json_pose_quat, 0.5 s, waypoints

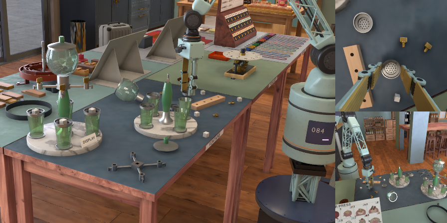R 98 -651 54, 0 0 -100, -83 -56 0, 58. Camera 2210 -547 738, -93 -9 -36, -11 99 5
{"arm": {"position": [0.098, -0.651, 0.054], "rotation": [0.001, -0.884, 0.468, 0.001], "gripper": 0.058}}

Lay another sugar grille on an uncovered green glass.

{"arm": {"position": [0.264, -0.654, 0.137], "rotation": [0.001, -0.916, 0.401, 0.002], "gripper": 0.057}}
